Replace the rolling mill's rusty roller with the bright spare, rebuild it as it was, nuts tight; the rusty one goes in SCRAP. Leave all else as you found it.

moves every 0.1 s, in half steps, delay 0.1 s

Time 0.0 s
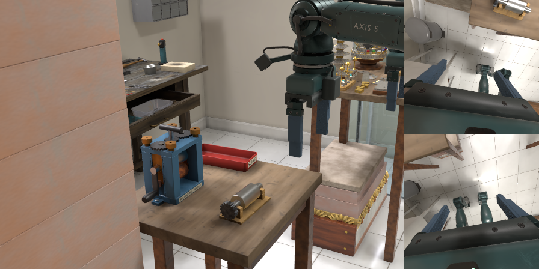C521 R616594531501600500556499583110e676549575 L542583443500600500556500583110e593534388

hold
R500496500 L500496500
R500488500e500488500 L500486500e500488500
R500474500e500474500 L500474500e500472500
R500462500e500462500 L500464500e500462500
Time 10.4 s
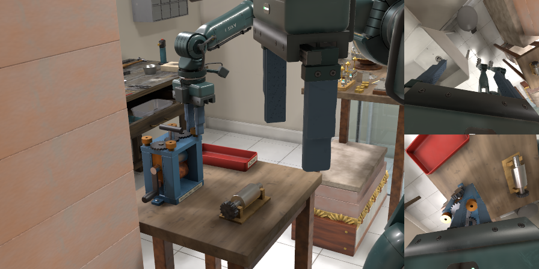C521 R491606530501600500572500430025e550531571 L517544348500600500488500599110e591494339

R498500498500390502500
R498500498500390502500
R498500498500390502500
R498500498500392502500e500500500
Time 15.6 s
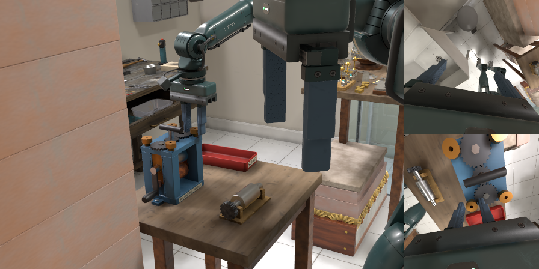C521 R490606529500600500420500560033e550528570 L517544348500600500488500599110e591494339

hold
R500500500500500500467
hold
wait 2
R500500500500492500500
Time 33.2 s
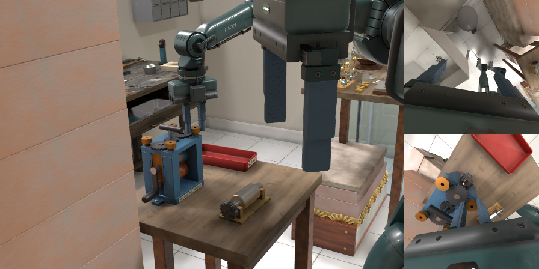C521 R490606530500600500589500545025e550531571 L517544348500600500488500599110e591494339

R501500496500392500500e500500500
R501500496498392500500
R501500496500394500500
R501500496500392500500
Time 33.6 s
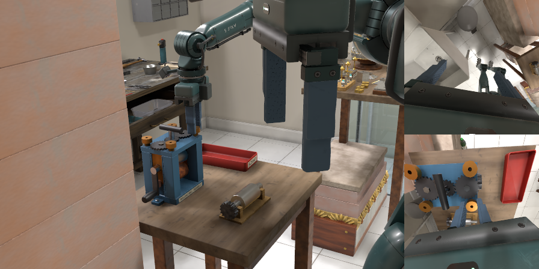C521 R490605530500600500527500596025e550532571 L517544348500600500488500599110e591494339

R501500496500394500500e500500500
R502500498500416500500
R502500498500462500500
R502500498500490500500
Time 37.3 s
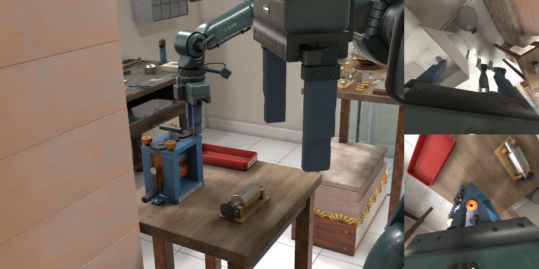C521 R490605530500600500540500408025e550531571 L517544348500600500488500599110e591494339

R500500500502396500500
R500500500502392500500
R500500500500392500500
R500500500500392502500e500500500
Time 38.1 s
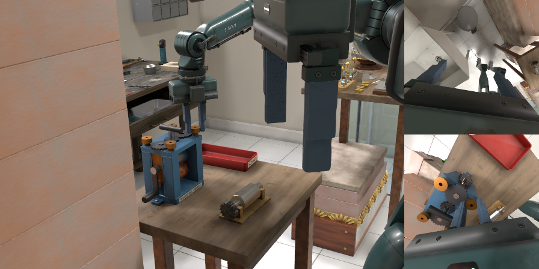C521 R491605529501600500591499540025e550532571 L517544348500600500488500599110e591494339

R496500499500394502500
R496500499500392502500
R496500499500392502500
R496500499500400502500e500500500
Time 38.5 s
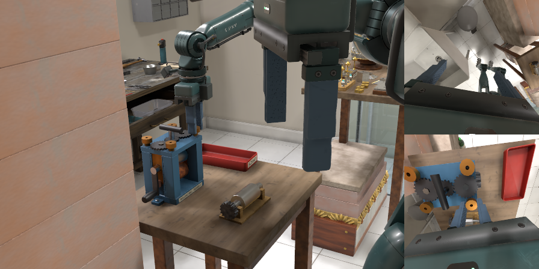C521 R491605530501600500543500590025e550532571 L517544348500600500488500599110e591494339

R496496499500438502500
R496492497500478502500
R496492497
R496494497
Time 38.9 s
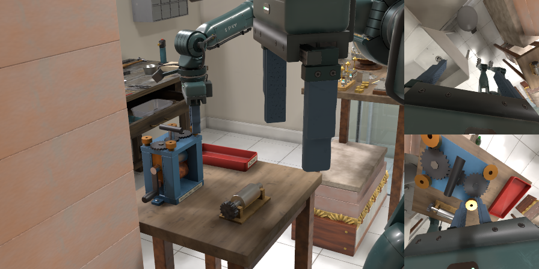C521 R491605530501600500485500599025e550532571 L517544348500600500488500599110e591494339

hold
hold
R496484497498546502500
R498472500498592502500
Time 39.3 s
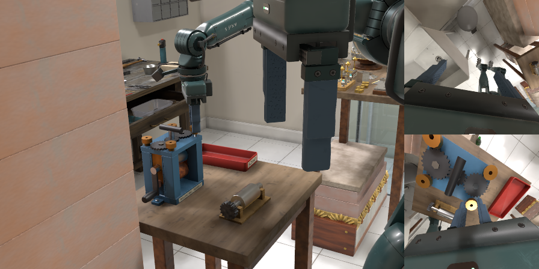C521 R491604530500600500490500599025e551532571 L517544348500600500488500599110e591494339

R503472507500606500500e509486505
R506478513500604498500e509486505
R512488518498604498500
R513500522500606500500
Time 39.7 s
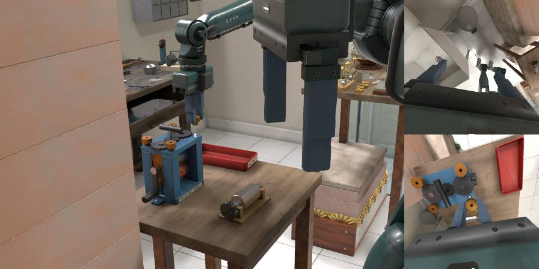C521 R491599531500600500564500577025e552530572 L517544348500600500488500599110e591494339

R513506524500606500500
R515510524500606500500
R513512524500606500500e518502513
R513514522500606500500e517498510
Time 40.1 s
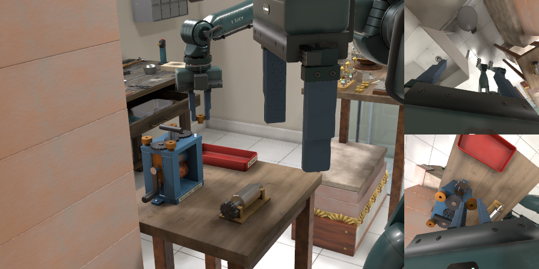C521 R494600537500600500600500506025e557531576 L517544348500600500488500599110e591494339

R511514520500604500500
R509518520500604500500
R510522518500606500500
R508524513500606500500
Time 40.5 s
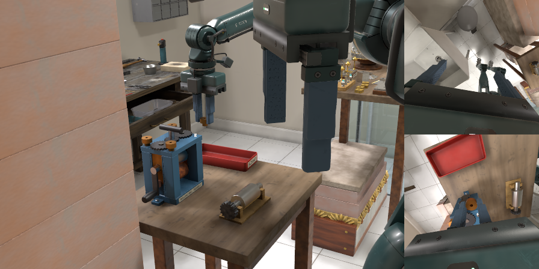C521 R497604541500600500574500432025e560532578 L517544348500600500488500599110e591494339

R507524511500604500500e504504503
R505526511500606500500e504502503
R505526511500606500500e504504503
R507526511500606500500e504506503
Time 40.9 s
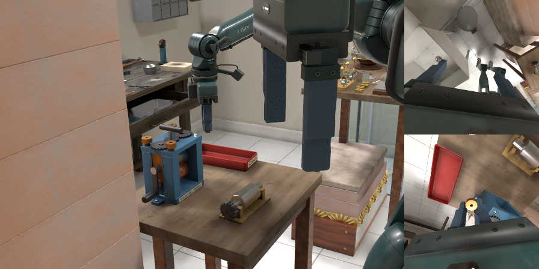C521 R498609543500600500512500401025e561533579 L517544348500600500488500599110e591494339

R507526509500604500500e504506503
R505526509500604500500e504504503
R505526511500604500500e504506503
R505526509500604500500
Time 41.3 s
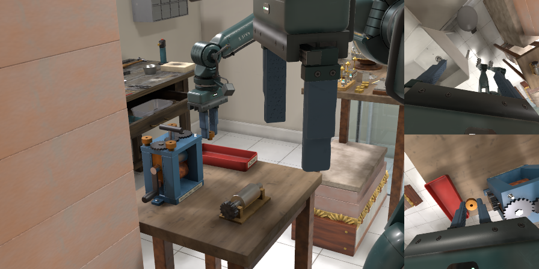C521 R499616546500600500429500429025e562535579 L517544348500600500488500599110e591494339

R505526509500606500500
R505526507500606502500
R505528507500606500500
R503528507500600500500
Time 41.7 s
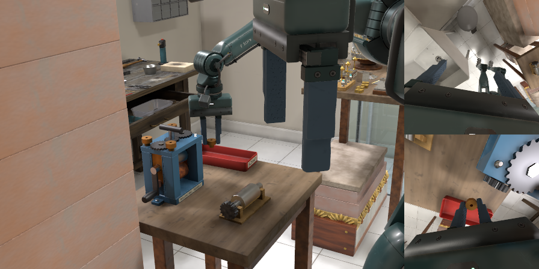C521 R501622548500600500400500502025e562537580 L517544348500600500488500599110e591494339

R503534507500578500500
R503542507500552500500
R503560507500528500500
R501570504
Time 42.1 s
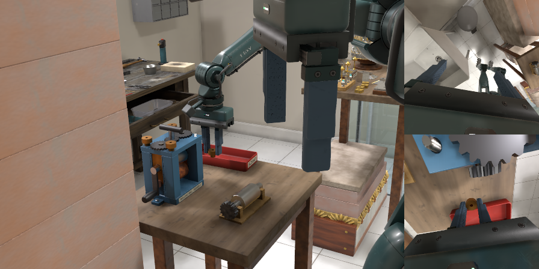C521 R501631549500600500415500553025e561540579 L517544348500600500488500599110e591494339

R502558502
R502540500
R500518500
R500506500
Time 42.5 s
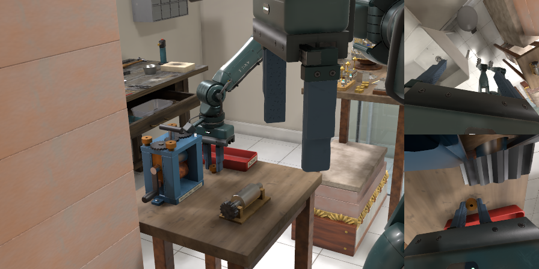C521 R502641550500600500416500554025e557544577 L517544347500600500488500599110e591494339

hold
hold
R500506500500500500513
hold
hold
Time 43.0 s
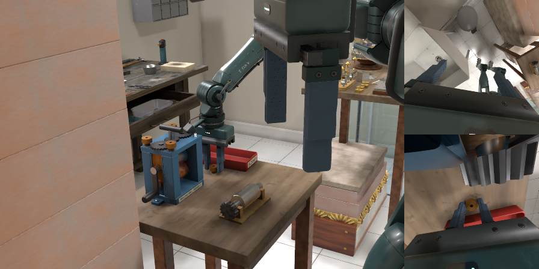C521 R502642550501600500416500554034e557544577 L517544348500600500488500599110e591494339

hold
R500484500
R498460500
R495436495500502500500
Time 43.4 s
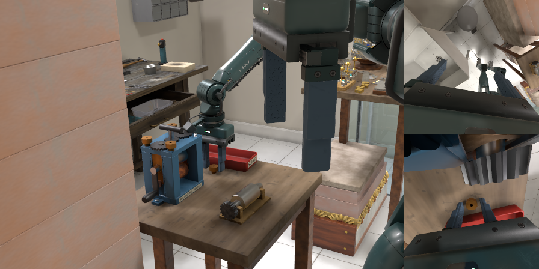C521 R501640550500600500416500554038e557544577 L517544348500600500488500599110e591494339

R488420488500504500500
R479414481498506500500e504474501
R473410478498510500500e493472495
R469410473500510500500e485472490
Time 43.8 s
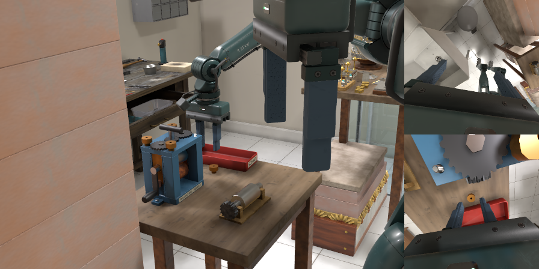C521 R498622547500600500418500557038e560539579 L517544348500600500488500599110e591494339

R467412473500510500500e484472488
R458418468500512500500
R447434458500512500500
R437450449500510500500
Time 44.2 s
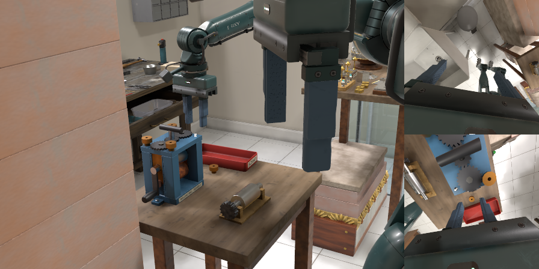C521 R489603540500600500423500564038e556533576 L517544348500600500488500599110e591494339

R429466443500510498500
R424480439500512500500
R422490436500512500500
R427504443500510500500
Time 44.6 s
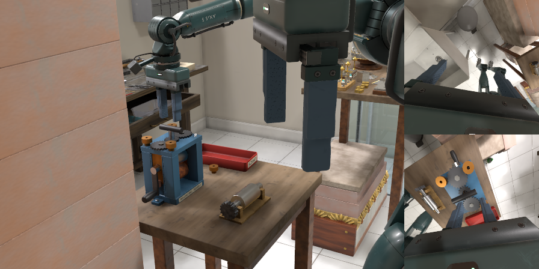C521 R473596527500600500429500570038e542529562 L517544348500600500488500599110e591494339

R436522450500508502500
R456540465500508502500
R480552485500508502500
R494542497
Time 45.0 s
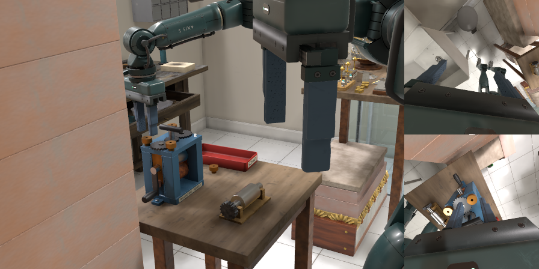C521 R461602517501600500434501575038e530533546 L517544347500600500488500599110e591494339

R498520502
hold
hold
hold
hold
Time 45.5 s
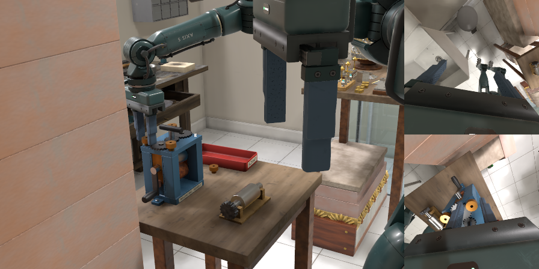C521 R461606517500600500435500576038e529536545 L517544348500600500488500599110e591494339

hold
R500500500500502500462
hold
hold
hold
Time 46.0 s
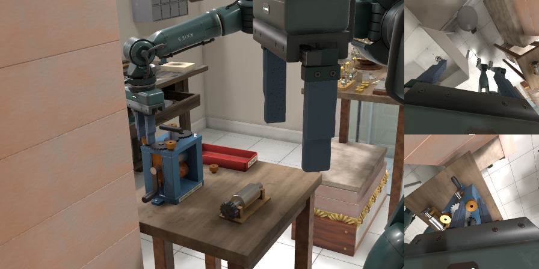C521 R461606517500600500435500576025e530536545 L517544348500600500488500599110e591494339

R500500500
hold
R500500500500492500500
R500500500500454500500
R500500500502412500500
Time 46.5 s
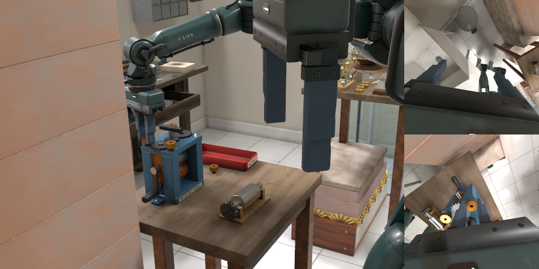C521 R461606517500600500434500575024e530536545 L517544348500600500488500599110e591494339

R500500500502394500500
R500500500502394500500
R500500500500392500500e502498500
R500500500500392500500
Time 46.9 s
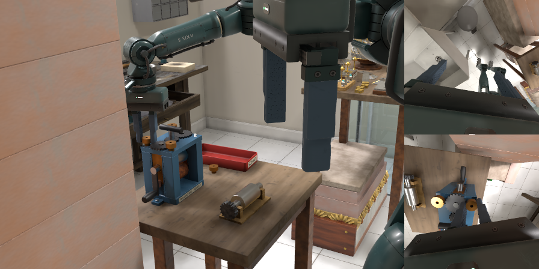C521 R461606517500600500401500512024e530537545 L517544348500600500488500599110e591494339

R500500500500392502500
R498500500500392502500
R498500500500392502500
R498500500500392502500
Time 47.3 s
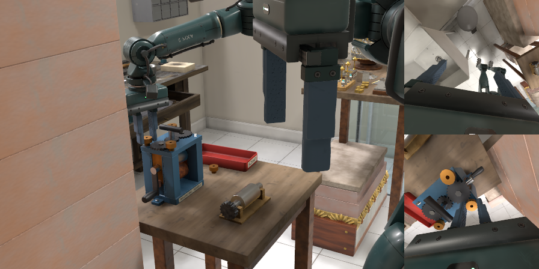C521 R461606517501600500424500434024e530537546 L517544348500600500488500599110e591494339

R498500500500392502500
R498500500500394502500
R498500500500392502500
R498500500500392502500
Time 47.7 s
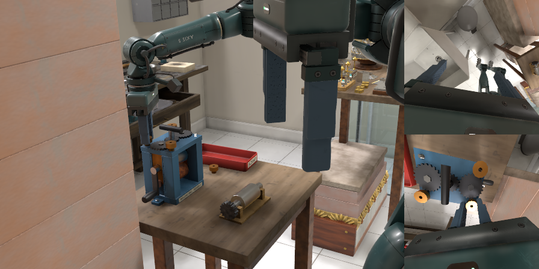C521 R461606517501600500496500400024e530539546 L517544348500600500488500599110e591494339

R498500500500392502500
R498500498500392502500e500498500
R498500498500392502500
R498500498500392502500
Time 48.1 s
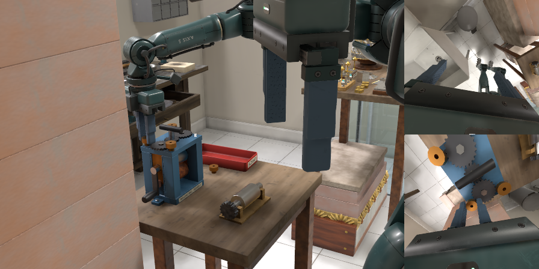C521 R461606518500600500571500430024e530539546 L517544348500600500488500599110e591494339

R498500498500390500500
R498500498500392500500
R498500498500390500500
R500500498500392500500
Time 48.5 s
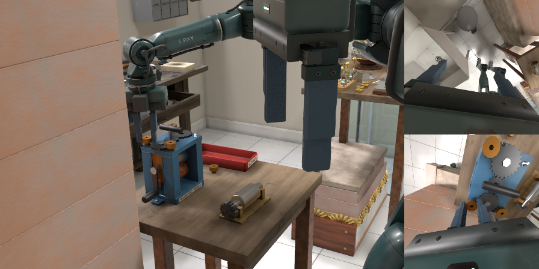C521 R461606518500600500600500505024e530540546 L517544348500600500488500599110e591494339

R500500498500392500500
R500500498500392500500
R500500498500394500500
R500500498500394500500e502496502
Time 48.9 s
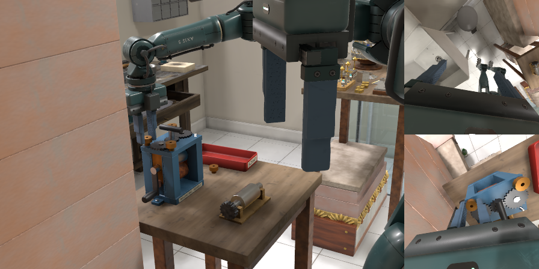C521 R461606518500600500564500577024e530541546 L517544348500600500488500599110e591494339

R500500498500392500500
R500500498500398500500
R500500498500438500500
R500500500500480500500
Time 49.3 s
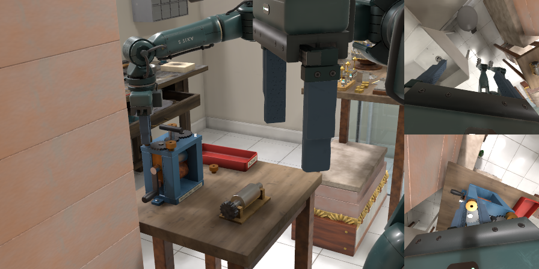C521 R461606517500600500498500600024e530541546 L517544348500600500488500599110e591494339

hold
hold
R500500500500500500510
R500500500500500500509
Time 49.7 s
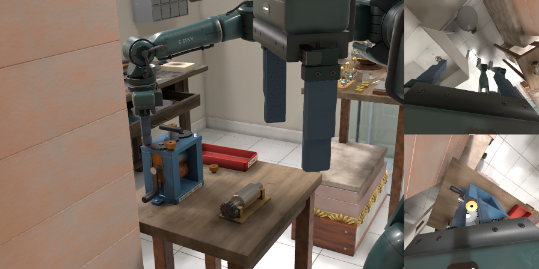C521 R461606517500600500480500598024e530541546 L517544348500600500488500599110e591494339

hold
hold
R500500500500508500500
R500500500500546500500
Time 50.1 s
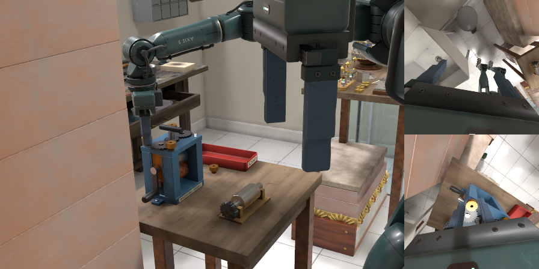C521 R461606517500600500481500598033e530541546 L517544348500600500488500599110e591494339

R500500500500586500500
R500500500500604500500
R500500500500608500500
R500500500498606500500
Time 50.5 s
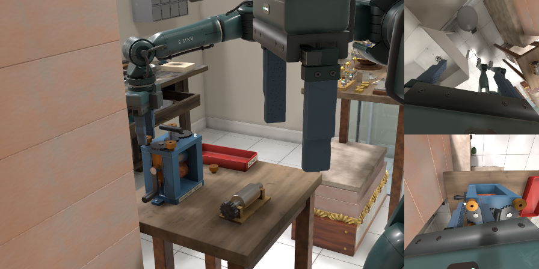C521 R461606517500600500544500590033e530541546 L517544348500600500488500599110e591494339

R500500500498606500500e500492502
R500502500500608500500
R500500500500608500500
R502500500500606500500
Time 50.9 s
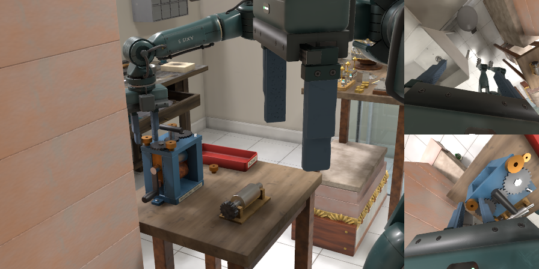C521 R461606517500600500596500529033e530540546 L517544348500600500488500599110e591494339

R500498500500608500500
R500500500500608500500
R500500500500608500500
R500500500500608500500
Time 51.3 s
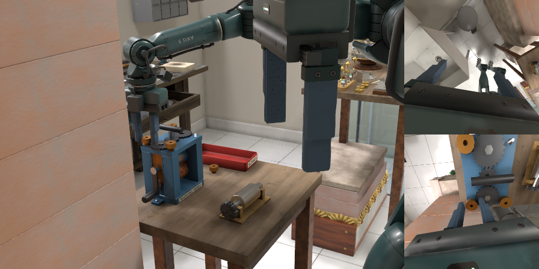C521 R461606517500600500591500459033e530539546 L517544348500600500488500599110e591494339

R500500500500606500500e498490498 Le500500502
R500500500500606500500
R500498500500608500500
R500500500500608500500
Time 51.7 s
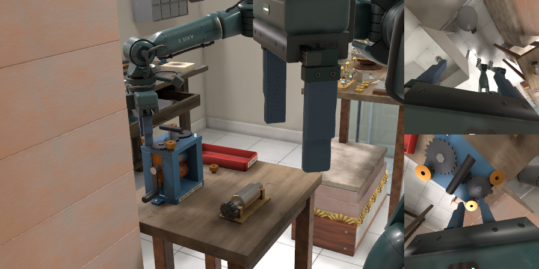C521 R461606517500600500532500405033e530538546 L517544347500600500488500599110e591494339

R500500500500606500500
R500500500500608500500
R500500500500606500500
R500500500500608500500
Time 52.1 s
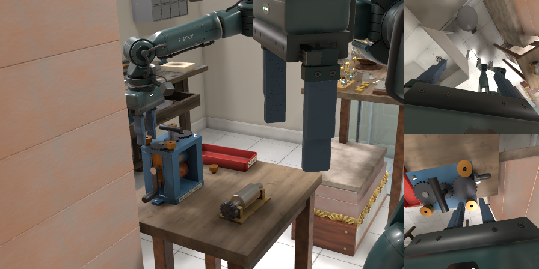C521 R461606517500600500443500418033e530538546 L517544348500600500488500599110e591494339

R500500500500606500500
R500500500498610500500e498492498
R500500500498608500500
R500500500500608500500
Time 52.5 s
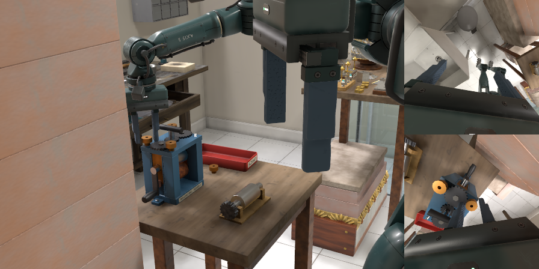C521 R461606517500600500401500485033e530537546 L517544348500600500488500599110e591494339

R500500498500608500500
R500500500500608500500
R500500500500598500500
R500500500500560500500
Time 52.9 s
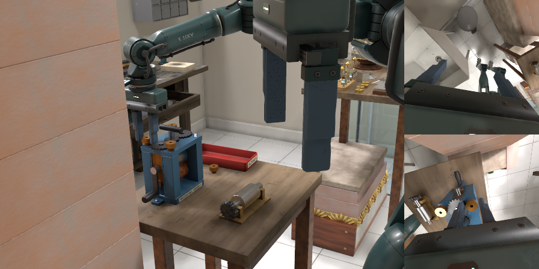C521 R461606517500600500422500562033e530536545 L517544348500600500488500599110e591494339

R500500500500520500500
hold
hold
R500500500500500500467
hold
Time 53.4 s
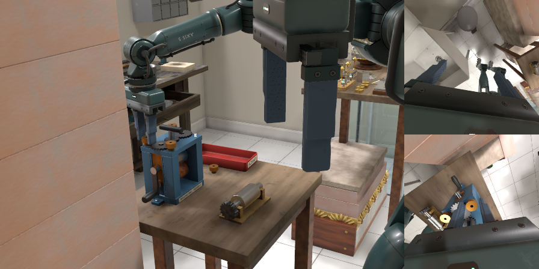C521 R461606517500600500434500575033e530536545 L517544348500600500488500599110e591494339

hold
hold
hold
hold
R500500500500476498500
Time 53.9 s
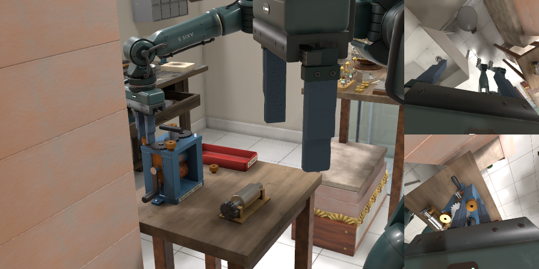C521 R461606517500600500434499575024e530536545 L517544348500600500488500599110e591494339

R500500500500432498500
R500500500500402500500
R500500500500392500500
R500500500500394500500e500498500
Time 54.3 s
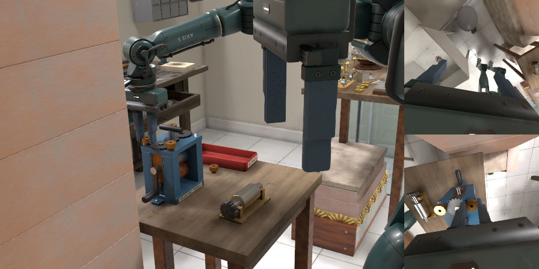C521 R461606517500600500413500549024e530536545 L517544348500600500488500599110e591494339

R500500500500392500500
R500500500500392500500
R498500500500392500500
R498500500500392500500
